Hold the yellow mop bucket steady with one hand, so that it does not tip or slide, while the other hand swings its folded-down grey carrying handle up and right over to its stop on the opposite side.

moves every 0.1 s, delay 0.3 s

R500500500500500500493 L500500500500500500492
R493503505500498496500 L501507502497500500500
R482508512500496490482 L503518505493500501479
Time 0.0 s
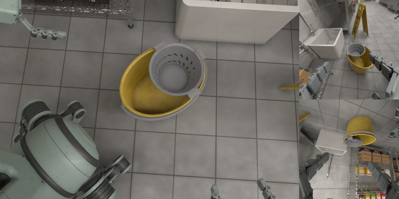C579 R558669226487556582401491490116e496639128 L443652337584554508516490402116e324664308

R471514519499494485500 L505530508489499502500
R462520525498492481479 L506539511485498503476
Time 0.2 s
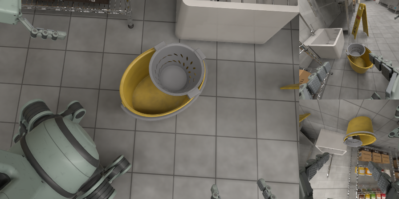C579 R557669227487556582401494489115e496639128 L443653338584554507516488402115e324664308

R459523526498490478500 L507543512484498503500
R458525526497489478484 L508544511484498504484
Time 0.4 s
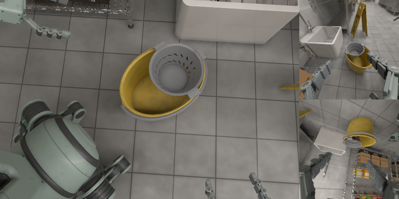C579 R551672231490558581401505484098e493641126 L444659339583555503516480403095e325665307

R458526525497489479500 L508544511485498504500
R458528524497489479483 L509544510485498505481
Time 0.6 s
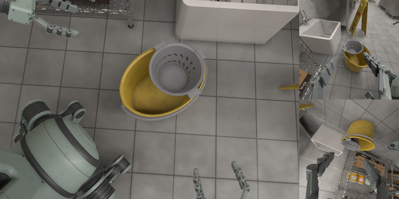C579 R542678237494560579405521477087e489643124 L446669342582557497518468407083e327667307

R459530523496488479500 L510543509485498505500e520509504
R460531523495487479484 L511543508486498506481e523510503
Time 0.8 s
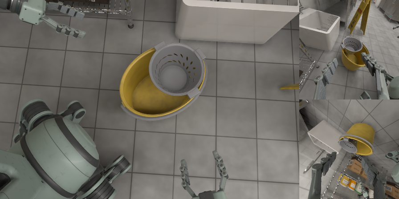C579 R530685244499564577414539467076e487645124 L449681345580559489521456413070e329668308

R463532523495487479500 L512544506486498506500
R466535522495487479500 L513544505485497506500
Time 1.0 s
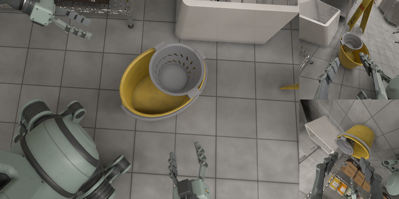C579 R521692249503566575425551457063e486647125 L451691347578561483524446419057e334670309

R470535521494487479500 L515543503485497507500
R473535521493487478500 L517542501485497508500
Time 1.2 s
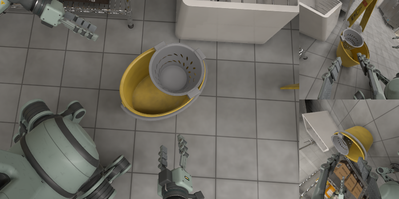C579 R513699254506568573439561449056e484652128 L454701348575562477528439426047e340672310

R479536520492486479500 L519540497485497509500
R485537519492486479500 L522539493484497510500e539507504
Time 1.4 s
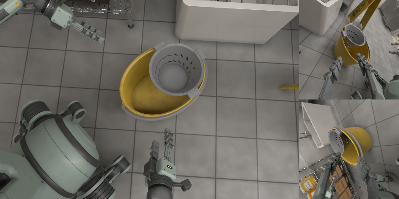C579 R508705258509569571451566442056e480660132 L456708349573562472531433432047e346674312

R491535517492487481500 L523534491486497510500
R495531515493488484500 L523527488488497509500
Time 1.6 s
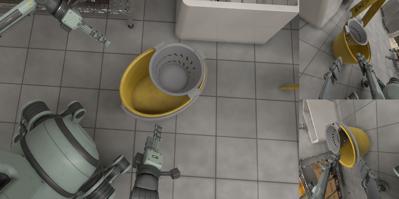C579 R502715264515572568474569432056e477666137 L462719348569563464538427444047e354675313

R500525512495491489500 L519519488491497507500
R503521509497495494500 L515514489496498504500
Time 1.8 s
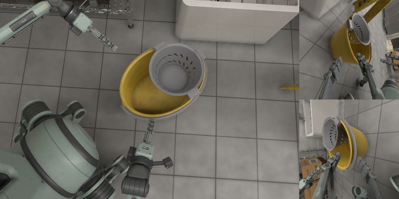C579 R500721266518573566487568428056e475671142 L466725346566564459543424451047e363676314

R503514506498498497500 L510507494
L504503497500500500500
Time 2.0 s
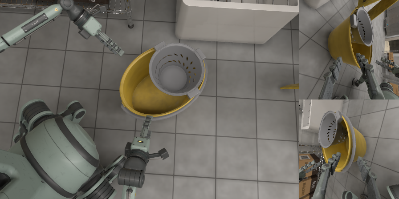C579 R500727269520574564498566425056e475674146 L471730343563564456548423458047e369677315

hold
hold
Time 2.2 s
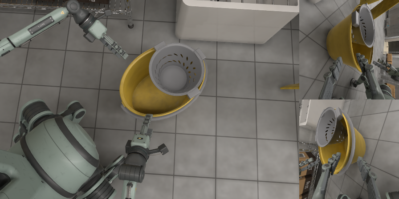C579 R501731271521575563502564424056e474675149 L473732341562564455549423459047e371677314

R501501500 L501500499
R503508506 L508505494
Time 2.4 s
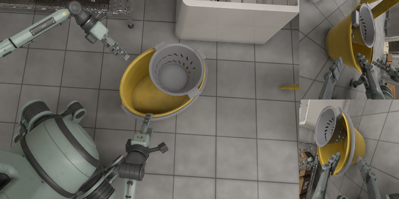C579 R501730271521575563502564424056e474675149 L473732341563564455549423459047e372677314

R505514512 L516510488
R505517513 L518512486
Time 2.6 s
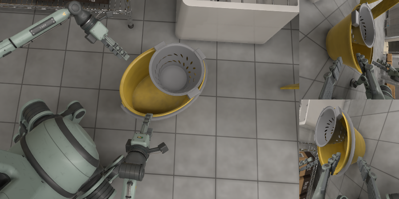C579 R501731271521575563502564424056e474675149 L473732341563564455549423459047e372677314

R505516512 L516510488
R503513511 L511508492
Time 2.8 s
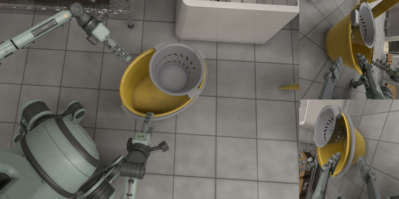C579 R502734274521575563501564424056e474677152 L477734339563564455549423459047e374678313

R503509508 L507504495500500500461
R502507505 L503502497
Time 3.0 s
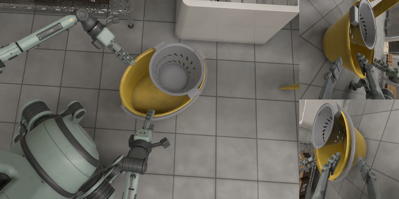C579 R503738277521575563502564424056e474678155 L481737336563564455549423459047e377678312

R501505503
R500502502 L500500500
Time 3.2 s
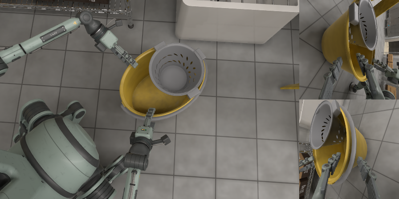C579 R504740278521575563501564424056e474679158 L482737335562564455549423459047e378678311

R500500501
hold
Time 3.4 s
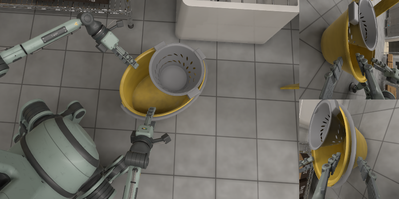C579 R504741279521575563501564424056e474680159 L482738335562564455549423459034e379678311

hold
hold
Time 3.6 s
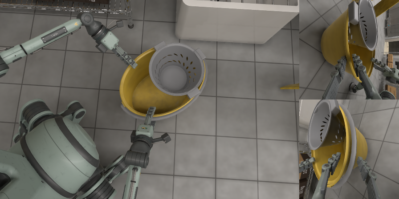C579 R504741279521575563501564424056e474680159 L482738335562564455549423459012e379678311

hold
R501498503e505498502
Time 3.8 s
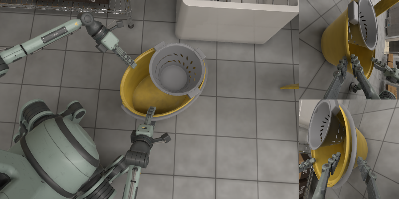C579 R504741279521575563501564424056e474680159 L482738334562564455549424458012e379678311

R502495505e506499504
R501494504498500498500
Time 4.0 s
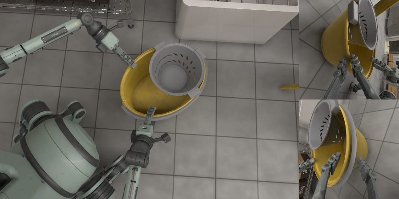C579 R504741279521575563501564424056e474680159 L482738334562565455549424458011e379678311

R499494502495501495500
R499492502492502493500
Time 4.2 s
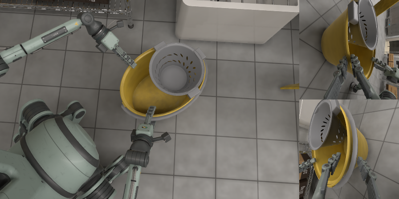C579 R504740281521575563502564424056e475679160 L482738335562565455549424458011e379678311

R498490502490502491500
R497486503489501489500
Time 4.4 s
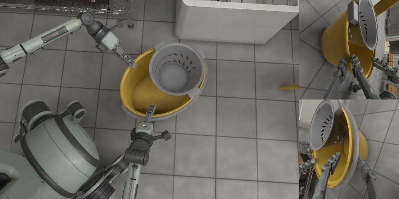C579 R504739281524576560503562421056e474680161 L482738335562565455549424458011e379678311

R497483504488501487500
R496481506488501487500
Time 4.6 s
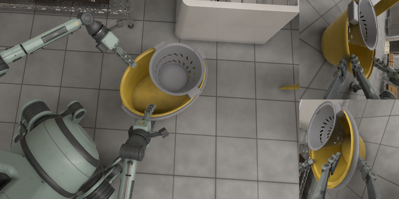C579 R504736281532579552507553415056e472682164 L482738335562565455549424458011e379678312

R494481508488500487500
R492479512488497487500e501503530
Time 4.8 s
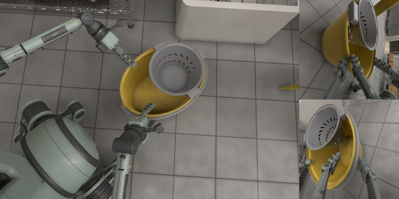C579 R503733282538580546510546412056e471684169 L482738335562565455549424458011e379678312

R490479514488495488488e504501531
R488480515489494489500
